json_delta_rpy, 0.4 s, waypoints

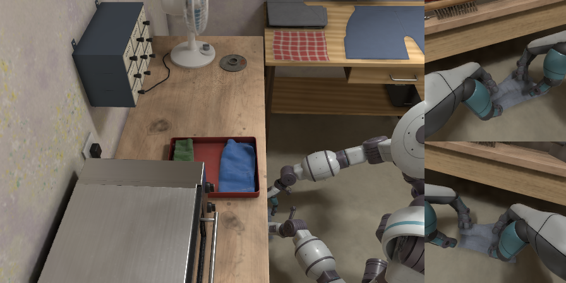R 763 -145 75, -24 28 -93, 90 42 -10, 37, tips 21 29 153, 30 87 155, 6 87 155. L 705 -52 74, 8 -34 -94, -89 -45 9, 37, tips 21 -29 153, 30 -86 155, 6 -86 154. Base. Camera 407 912 1855, 37 -57 -74, -86 -50 -4

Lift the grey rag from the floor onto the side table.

{"right": {"position": {"x": 36.2, "y": 17.6, "z": -11.8}, "rotation": {"roll": -0.3, "pitch": -0.2, "yaw": -0.2}, "thumb": {"thumb_x": 0.2, "thumb_y": -0.1, "thumb_z": 0.0}, "index": {"index_x": -0.1, "index_y": -0.6, "index_z": 0.0}, "middle": {"middle_x": 0.0, "middle_y": 0.1, "middle_z": 0.0}}, "left": {"position": {"x": 48.7, "y": 14.1, "z": -16.6}, "rotation": {"roll": -0.9, "pitch": 0.8, "yaw": 0.3}, "thumb": {"thumb_x": 0.1, "thumb_y": 0.2, "thumb_z": 0.0}, "index": {"index_x": -0.1, "index_y": 0.2, "index_z": 0.0}, "middle": {"middle_x": 0.0, "middle_y": 0.1, "middle_z": 0.0}}}
